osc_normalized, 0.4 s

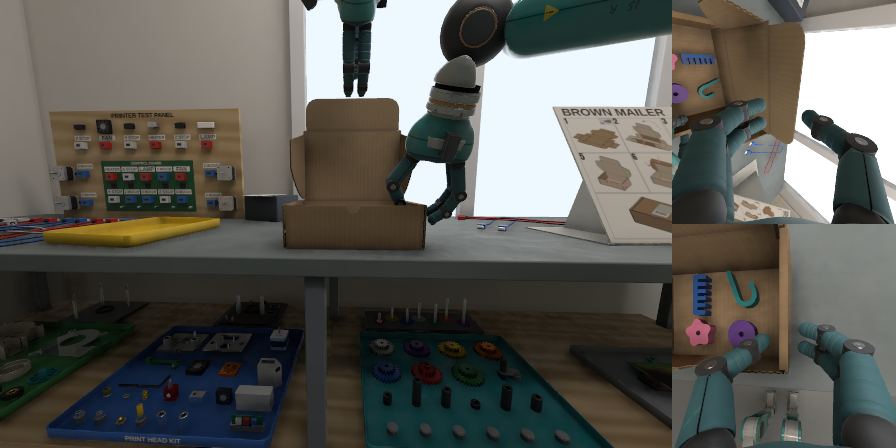R 600 -115 860, 45 10 -89, 5 -99 -9, 31, tips 0 -25 145, 12 24 146, -12 23 146. L 669 -13 1089, 74 0 -67, 67 0 74, 40, tips 0 29 145, 12 -28 147, -12 -28 147. Base. Head 2 8. Camera 180 3 896, 99 3 -14, 3 -100 0

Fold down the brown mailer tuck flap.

[0.008, 0.000, -0.009, 0.000, 0.000, 0.000, 0.65, 0.000, 0.026, -0.001, 0.000, -0.023, 0.000, 0.000, -0.027, -0.001, 0.142, -0.035, -0.020, -0.003, 0.087, -0.046, 0.37, 0.000, 0.000, 0.000, 0.000, 0.000, 0.000, 0.000, 0.000, 0.000, 0.000, 0.000, 0.000, 0.000, 0.000]
